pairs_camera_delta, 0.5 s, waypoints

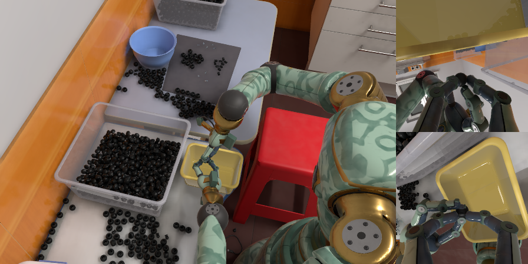R 25 67 937, -30 73 61, 53 -41 74, 7, tips 0 -9 85, 0 9 85. L 23 70 937, -5 -66 75, -96 -19 -23, 0, tips 0 10 95, 0 2 96. Camera 1604, 3 -61 -79

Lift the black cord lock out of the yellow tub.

R: position x=+0 y=+0 z=+0 grip=-7 thumb thumb_x=+0 thumb_y=+5 thumb_z=-3 index index_x=+0 index_y=-6 index_z=-3 | L: position x=+0 y=+0 z=+0 thumb thumb_x=+0 thumb_y=-5 thumb_z=-2 index index_x=+0 index_y=+7 index_z=-4
